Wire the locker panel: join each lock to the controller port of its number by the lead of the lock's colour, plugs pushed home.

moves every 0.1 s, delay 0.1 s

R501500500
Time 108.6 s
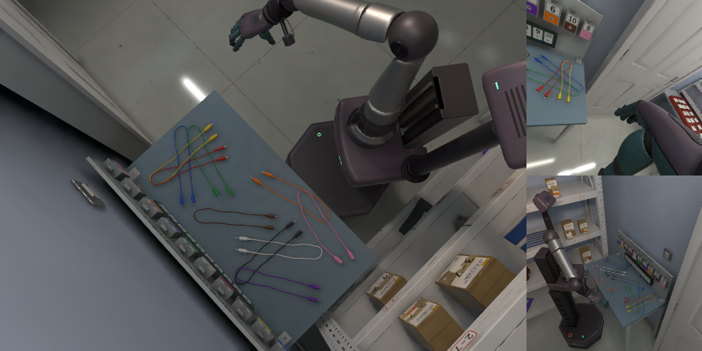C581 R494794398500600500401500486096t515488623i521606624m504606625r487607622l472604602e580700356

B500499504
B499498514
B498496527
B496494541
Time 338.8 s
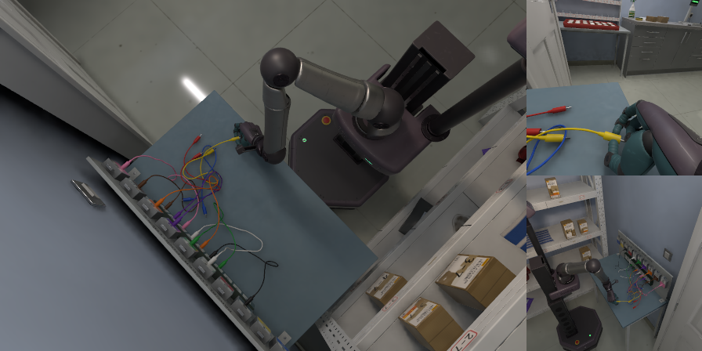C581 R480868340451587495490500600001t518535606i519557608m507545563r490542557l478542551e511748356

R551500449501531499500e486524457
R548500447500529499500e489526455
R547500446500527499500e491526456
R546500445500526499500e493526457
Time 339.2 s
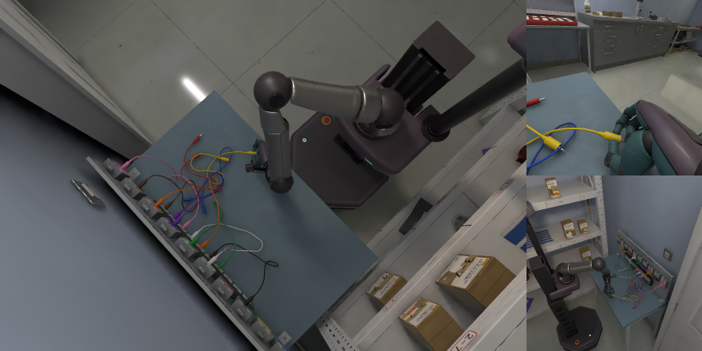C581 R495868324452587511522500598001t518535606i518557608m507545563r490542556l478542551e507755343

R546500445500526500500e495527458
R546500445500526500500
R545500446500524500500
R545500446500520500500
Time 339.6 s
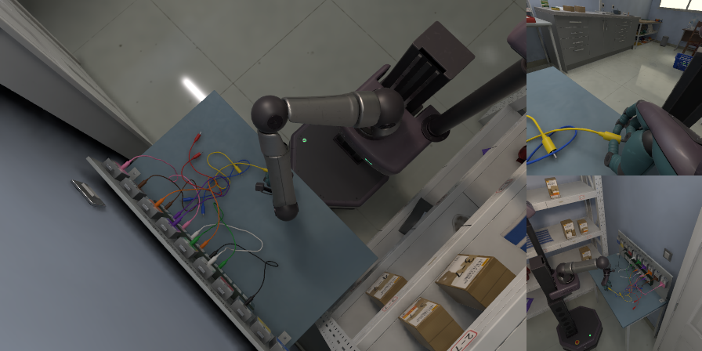C581 R509868308457587523548500588001t518535606i518557608m507545563r490542556l478542551e506763330

R544499446500514500500
R544499446500509500500e508521456
R543500447t502514492i503486491r499501499e511520455
R542500447t501510495i502490494m500500499l500501499
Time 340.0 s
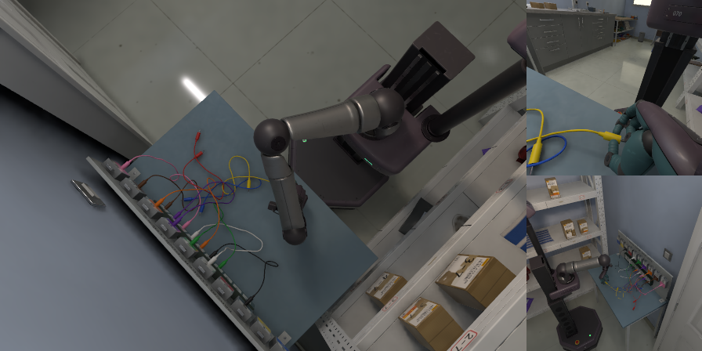C581 R523868291460587529559500581001t518535606i519557608m507545563r490542556l478542551e508769316

R542505448t501508496i502492495
R540510451
R531519462l500499500
R520525475
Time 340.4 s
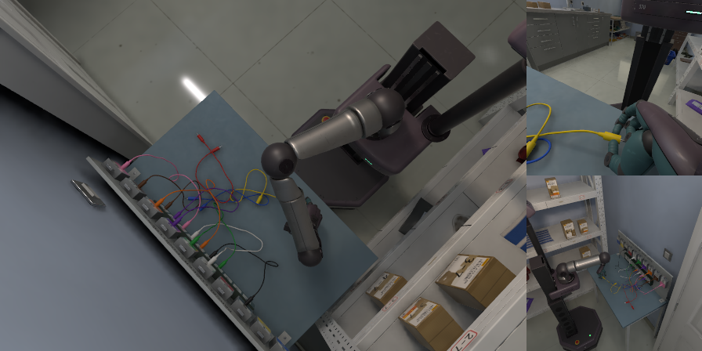C581 R535871276460587529559500581001t518535606i519557608m507545562r490543555l478543550e514775301

R510521488
hold
hold
hold
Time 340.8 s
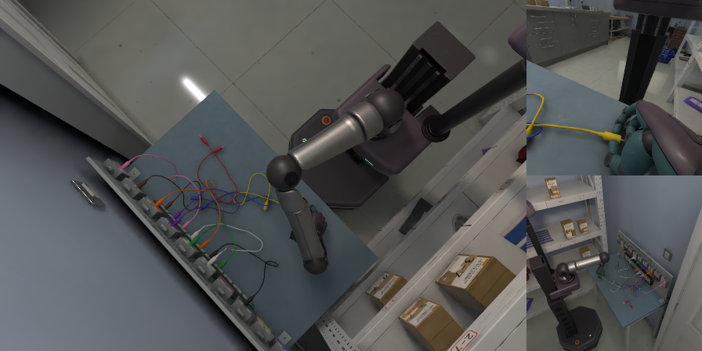C581 R537876272460587529559500581001t518535606i519557608m507545562r489543555l478542550e516780297

R500500501
hold
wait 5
R500500502t501504498i500496498
Rt501500500i500499500
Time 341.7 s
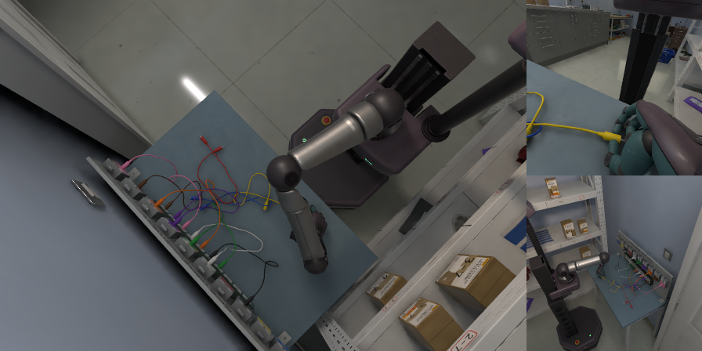C581 R537876272460587529559500581001t518535606i519557608m507545562r489543555l478542550e516780297

Rt500498500i500502500
R501498500t500495502i500504500
R505488497t500496500
R510476493i500504500m500500501
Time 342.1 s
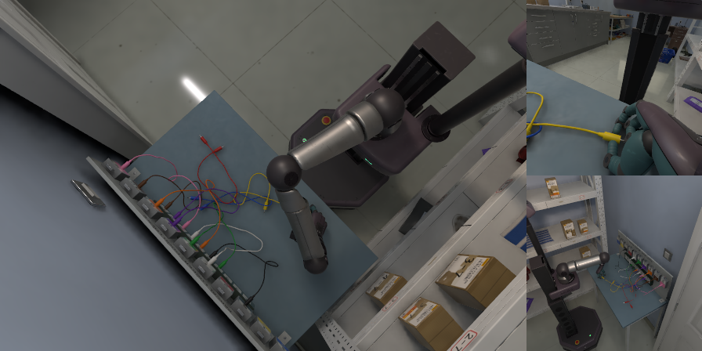C581 R537876272460587529559500581006t518531607i519560608m507545562r489543555l478542550e516780297

R514468491t499500499i499503500m500499505r500499502l500499501
R514468491m500498507r500498506l501498505
R510476494m500498508r501497506l502497505
Rm500500507r500499506l501499506
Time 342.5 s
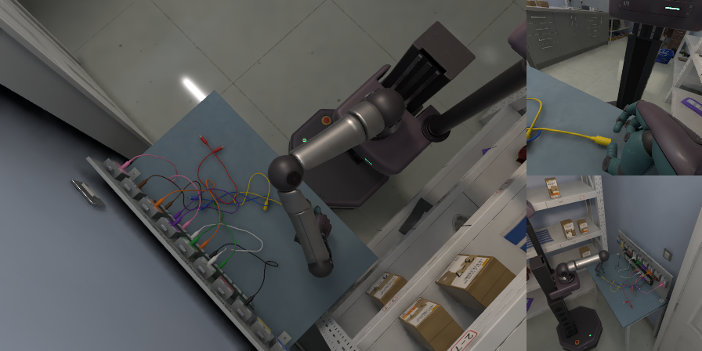C581 R541868270460587529559500581008t517530606i518564608m507543567r490541559l478540553e518774296

Rr500500504
Rm500501503r500500504l500500503
Rr500500502
Rr500500502l501500501
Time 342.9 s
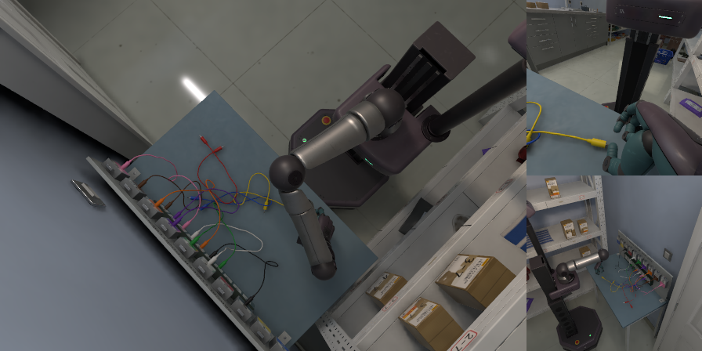C581 R542865269460587529559500581008t517530606i518564608m507544573r490540565l478539558e518773296

Rr500500501l501500501
R500500501500499500500
R499500502500492500500e500501500
R499500504500482500500
R498500505500472500500
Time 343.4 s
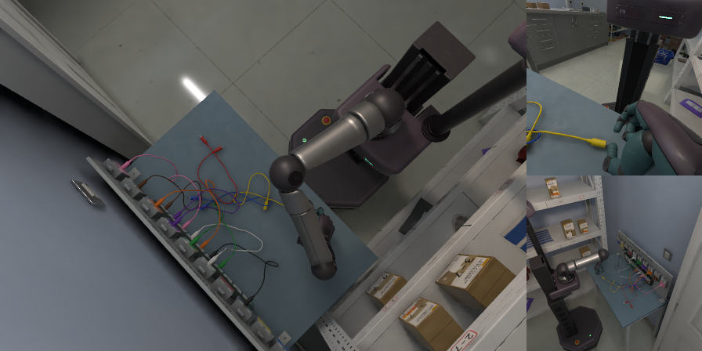C581 R542866269459587528556500583008t517530606i518564608m507544574r490540566l479539559e518774295

R497500506500464500500
R496500507500460500500
R495500507500458500500
R494500507500457500500
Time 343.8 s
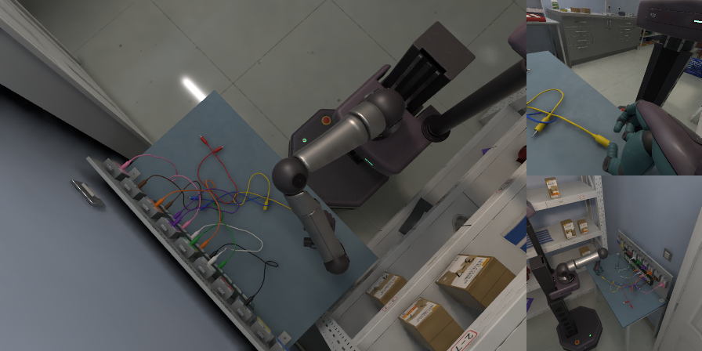C581 R540866270452587511522500597008t517530606i518564608m507544574r490540566l479539559e521770293

R494501507500457501500e505485498
R494500507500457501500e504485500
R494500507500458501500e503485502
R494500507500458500500e503483504
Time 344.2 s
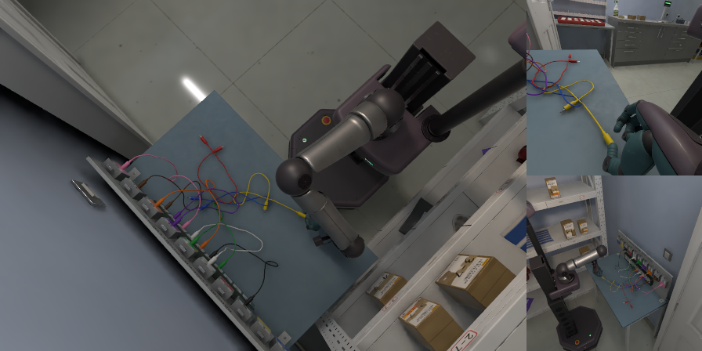C581 R538866271452587488477500597008t517530606i518564608m507544574r490540566l479539559e522765292

R494500507500457500500e502482506
R494500507500457500500e500481509
R494501507500457500500
R493501506499457500500
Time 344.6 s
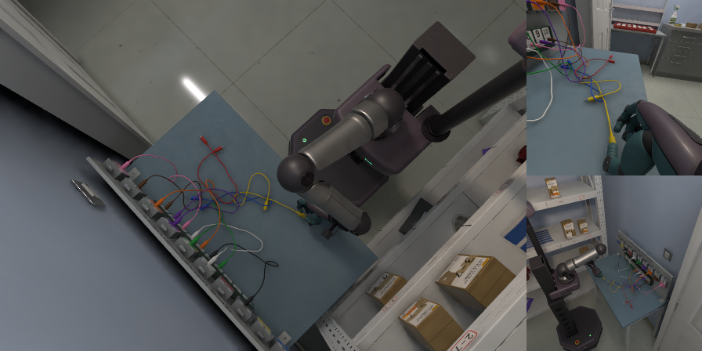C581 R536867272462587468436500577008t517530606i518564608m507544574r490540566l479539559e523759295

R493500506499457500500
R493500505499457500500
R494500505500458500500
R494500505500457500500
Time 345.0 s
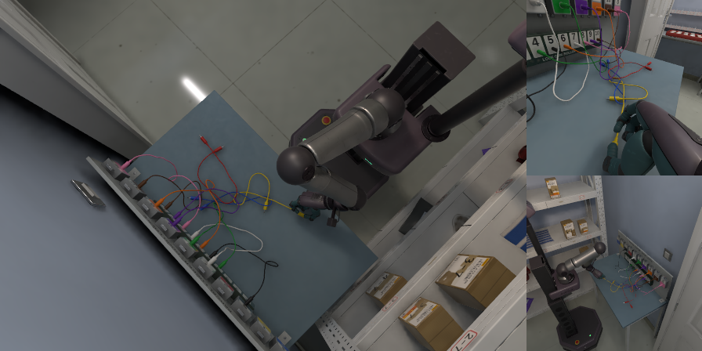C581 R534867272480586454408500540008t517530606i518564608m507544574r490540566l479539559e522753300

R494500505499457500500
R494500505499457500500
R494500505499457500500
R494500504499457500500
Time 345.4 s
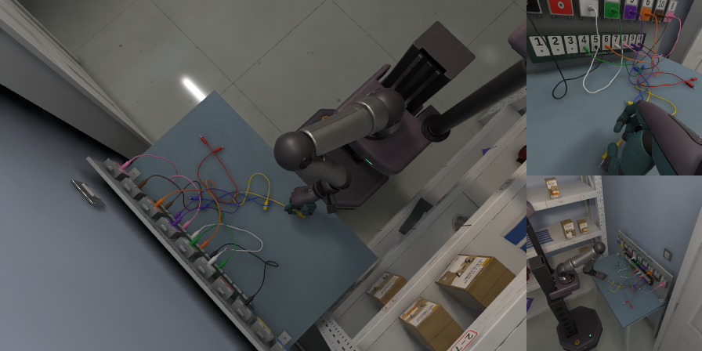C581 R533867273502586449400500496008t517530606i518564608m507544574r490540566l479539559e519746309

R494500504499457500500
R494500504499457500500
R494500504500456500500
R494500504500457500500
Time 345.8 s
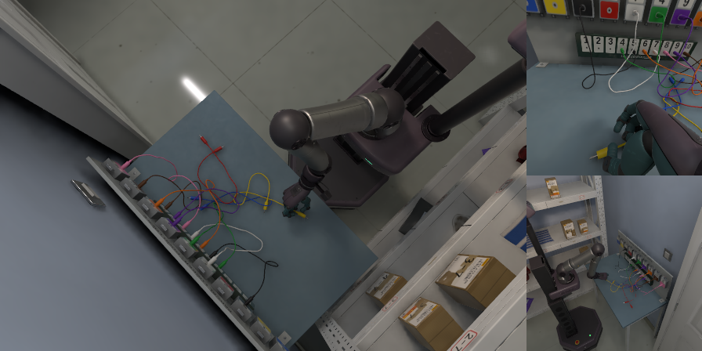C581 R532867274525586454412500452008t517530606i518564608m507544574r490540566l479539559e517741323

R493501505500458500500
R493501504500463501500
R493501504500469501500
R495500503500479501500
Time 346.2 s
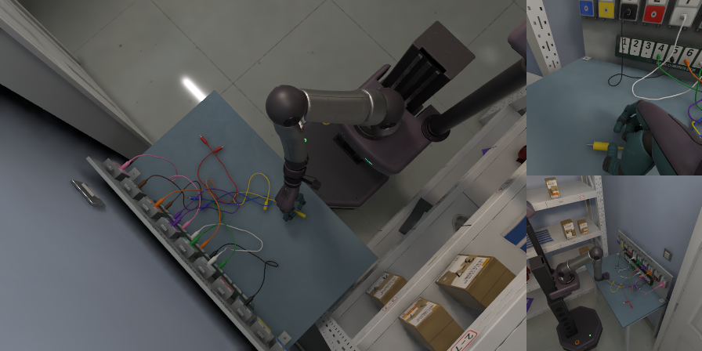C581 R531868275542585469440500420008t517530606i518564608m507544574r490540566l479539559e515741335

hold
R500500501
hold
hold
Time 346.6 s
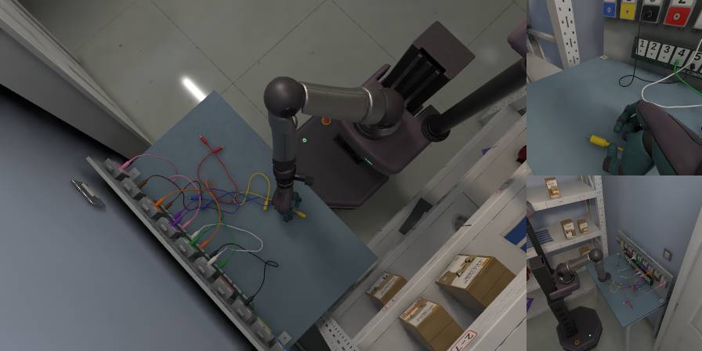C581 R530868276545586475452500412008t517530606i518564608m507544574r490540566l479539559e514741337

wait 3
R501499500
hold
hold
R509508496
R515517493500501500500
R517524492
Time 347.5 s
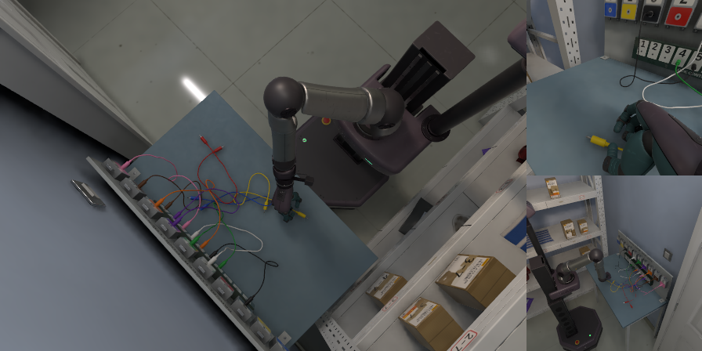C581 R531869275545586475452500412008t517530606i518564608m507544574r490540566l479539559e513743336

R513525495
R507518498
hold
hold
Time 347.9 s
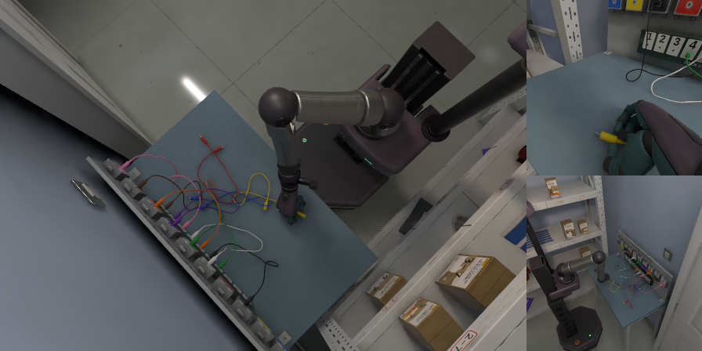C581 R535876274545586475451500413008t517530606i518564608m507544574r490540566l479539559e510749333

hold
hold
hold
R500501500t500505500i500495500
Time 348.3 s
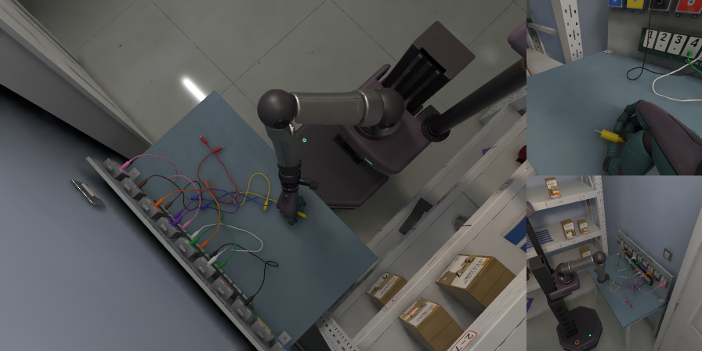C581 R535877274545586475451500413008t517530606i518564608m507544574r490540566l479539559e510750333

hold
Ri500495500
Ri500495500
Rt501504497i501493496m500500499r500500499l500500499
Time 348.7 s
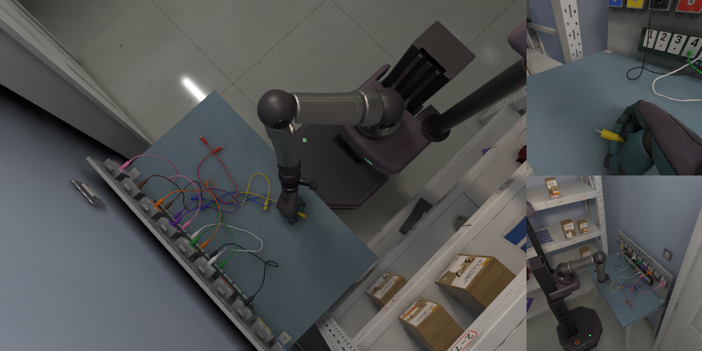C581 R535877273545586475451500413002t517534606i518559608m507544574r490540566l479539559e510750333

R501498501500501500500t502512493i503486492m500500497r500500497l500500498
R499488502499503499500t502516490i503484489l501500497
R496473503497506499500t501512494i502488493m500500497r500500497
R488459507492514498500t501508497i502492496m500500497r500500497l501501497
